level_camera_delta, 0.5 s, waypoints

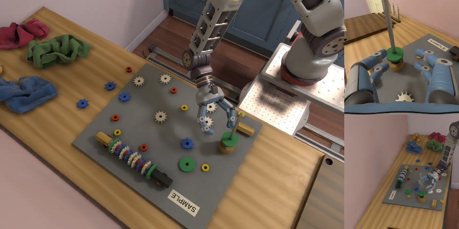R 135 739 344, 30 42 -86, -94 -1 -33, 60, tips 18 -38 147, 18 38 146, -18 38 147, -18 -39 147. Base. Camera 853, -3 88 47, 100 4 0

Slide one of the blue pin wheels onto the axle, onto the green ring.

R404538480500496500487t500506500i500495500m500495500r500505500 B500500500
